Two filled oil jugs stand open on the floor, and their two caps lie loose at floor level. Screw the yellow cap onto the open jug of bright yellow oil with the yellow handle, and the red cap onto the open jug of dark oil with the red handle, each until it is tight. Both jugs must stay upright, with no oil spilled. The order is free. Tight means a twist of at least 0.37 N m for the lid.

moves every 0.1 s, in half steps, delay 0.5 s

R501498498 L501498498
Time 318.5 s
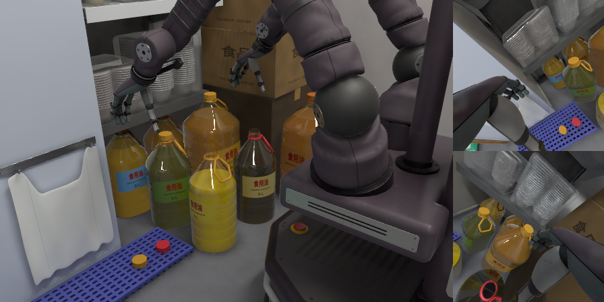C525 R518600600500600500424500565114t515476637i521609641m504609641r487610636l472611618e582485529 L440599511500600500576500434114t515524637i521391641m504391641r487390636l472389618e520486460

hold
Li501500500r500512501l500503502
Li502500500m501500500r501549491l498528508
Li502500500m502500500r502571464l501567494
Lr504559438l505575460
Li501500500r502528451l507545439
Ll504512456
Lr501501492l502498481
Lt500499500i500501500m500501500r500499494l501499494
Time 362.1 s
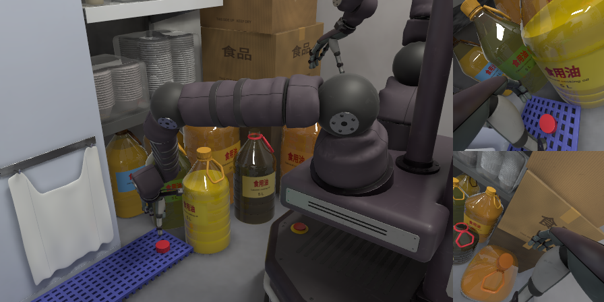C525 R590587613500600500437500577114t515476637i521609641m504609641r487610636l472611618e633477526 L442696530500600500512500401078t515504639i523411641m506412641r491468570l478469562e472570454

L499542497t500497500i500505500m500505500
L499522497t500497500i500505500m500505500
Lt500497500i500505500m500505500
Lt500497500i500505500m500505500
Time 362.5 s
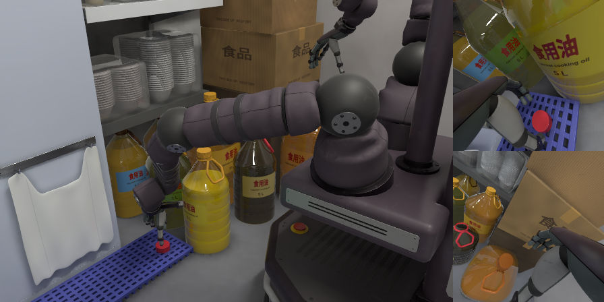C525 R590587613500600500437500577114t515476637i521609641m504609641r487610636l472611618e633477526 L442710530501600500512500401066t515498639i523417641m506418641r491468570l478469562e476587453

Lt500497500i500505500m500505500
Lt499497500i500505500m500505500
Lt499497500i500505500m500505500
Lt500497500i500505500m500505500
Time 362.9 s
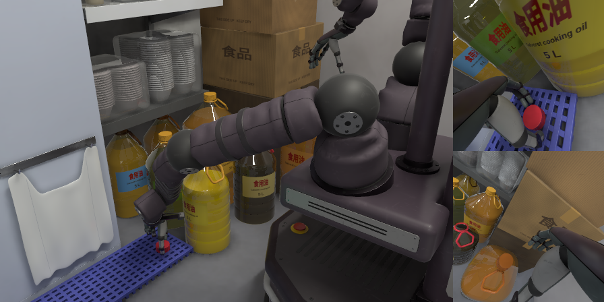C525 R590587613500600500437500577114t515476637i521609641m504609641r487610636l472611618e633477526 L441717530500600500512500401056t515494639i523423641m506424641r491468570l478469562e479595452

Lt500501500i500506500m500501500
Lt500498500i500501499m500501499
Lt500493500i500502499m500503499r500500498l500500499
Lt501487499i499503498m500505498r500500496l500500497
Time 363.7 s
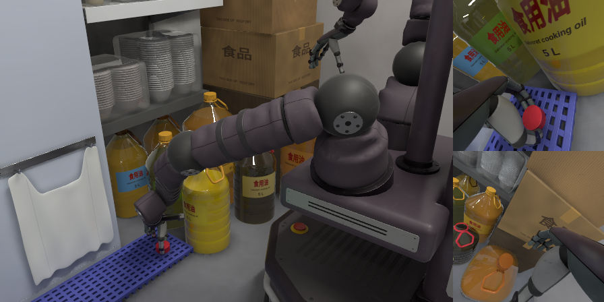C525 R590587613500600500437500577114t515476637i521609641m504609641r487610636l472611618e633477526 L441717530500600500512500401044t515491640i524433641m506433640r491468570l478469562e479595452

L501466503r500499497l500499497
L499432502r500499497l500499497
L500398500
L501374498t500488499r500499497l500499497
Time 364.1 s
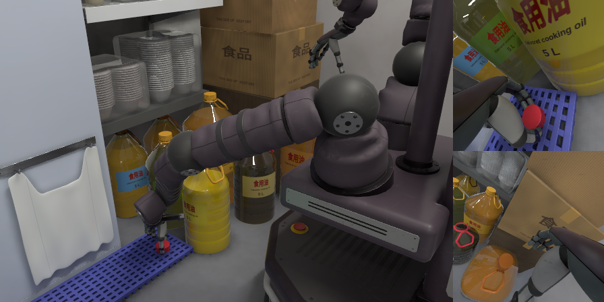C525 R590587613500600500437500577114t515476637i521609641m504609641r487610636l472611618e633477526 L441717530500600500512500401041t515489639i524433640m506433640r491468564l478468558e479595452

L501362498
L502358497
L501356498i499506499r500498499l499498499
L501356498
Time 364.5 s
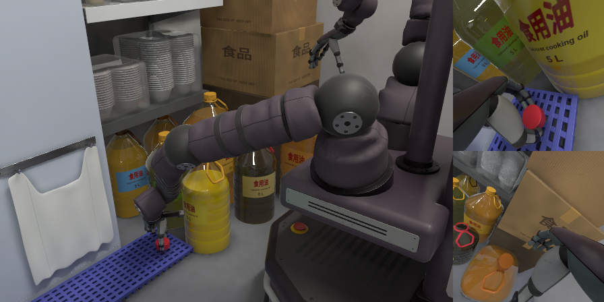C525 R590587613500600500437500577114t515476637i521609641m504609641r487610636l472611618e633477526 L441708531500600500512500401041t515489639i524433640m506433640r491466560l478467555e475584453

L500356500
L502356501498500499500
L507356504498498499500
L514356508498496499500
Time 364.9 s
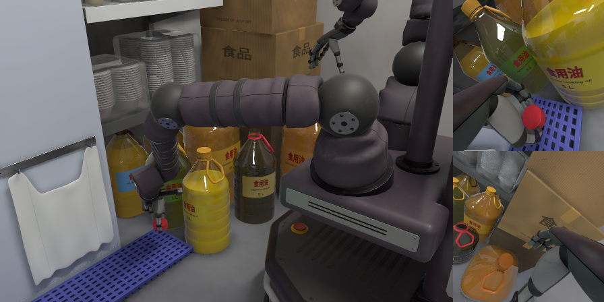C525 R590587613500600500437500577114t515476637i521609641m504609641r487610636l472611618e633477526 L441688530500600500512501401041t515489639i524433640m506434640r491465558l477466552e471558454

L519358514500494500500
L530362521500490500500
L541368530500484500500
L554376538498480499500
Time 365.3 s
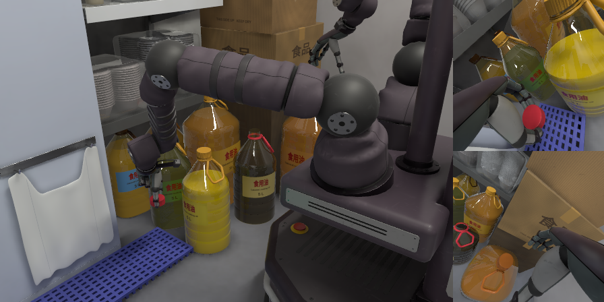C525 R590587613500600500437500577114t515476637i521609641m504609641r487610636l472611618e633477526 L441665530500600500512500401041t515489639i523433641m506433640r491464558l477464552e473538451

L567384548498474499500
L576400556498470499500
L582416562500468500500
L587432565500466500500
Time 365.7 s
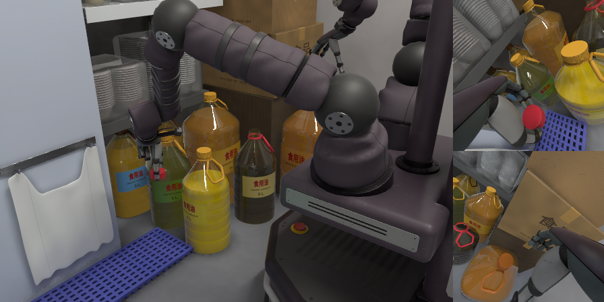C525 R590587613500600500437500577114t515476637i521609641m504609641r487610636l472611618e633477526 L445642533500600500516500401041t515489639i523433641m506433640r491464558l477464552e482518452

L594444569500464500500
L601456573499460502500
L606466579499458502500
L610476584501456503500
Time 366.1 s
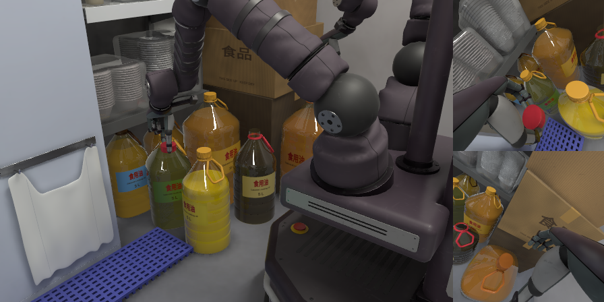C525 R590587613500600500437500577114t515476637i521609641m504609641r487610636l472611618e633477526 L458622542501600500533500406041t515489639i523433641m506433640r491464558l477464552e502501465

L614486586501456503500
L617492585501456503500
L617498585499456502500
L617498585499456502500e660594544
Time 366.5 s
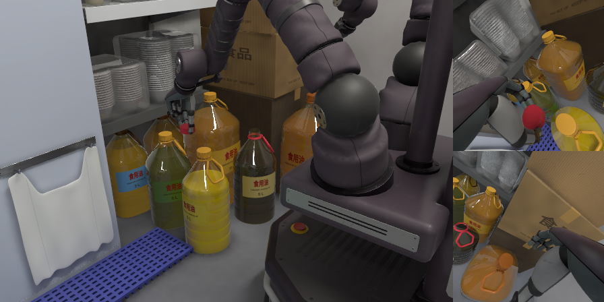C525 R590587613500600500437500577114t515476637i521609641m504609641r487610636l472611618e633477526 L473615554501600500553499415041t515489639i523433641m506433640r491464558l477464552e530497481

L617500585499456502500
L616500583499456502500
L612502581499458502500
L603502573500460500500
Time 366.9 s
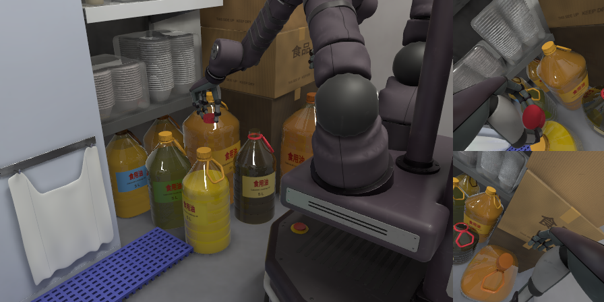C525 R590587613500600500437500577114t515476637i521609641m504609641r487610636l472611618e632477526 L490613566501600500571500429041t515489639i523433641m506433640r491464558l477464552e562506494

L582500557502468501500
L558500540502478501500
L533498523500488500500
hold
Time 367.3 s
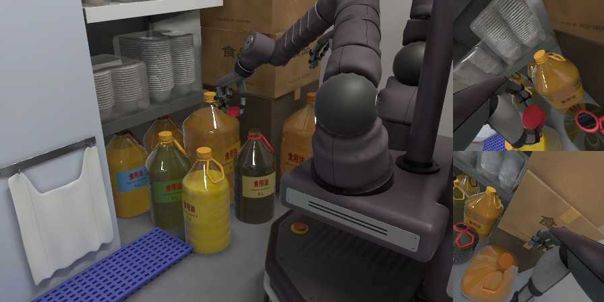C525 R590587613500600500437500577114t515476637i521609641m504609641r487610636l472611618e632476526 L509613581500600500586499449041t515489639i523433641m506433640r491464558l477464552e583522499

hold
hold
hold
hold
